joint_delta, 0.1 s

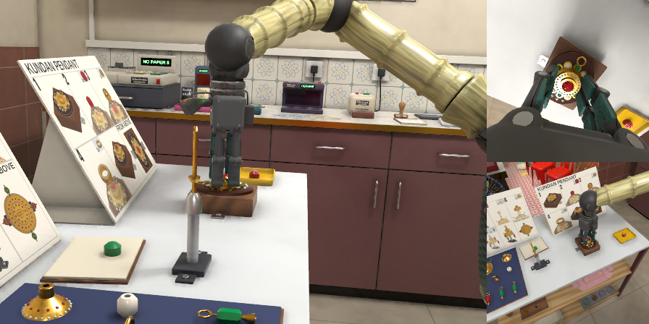R joints 126 25 63 102 -60 -75 -124, 701 0 917, 1 1 -100, 16 -99 -1, 44. Torso joints 435. Camera 642 962 1152, 2 -98 -21, -100 -3 4

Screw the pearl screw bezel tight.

R500500500500500500501489
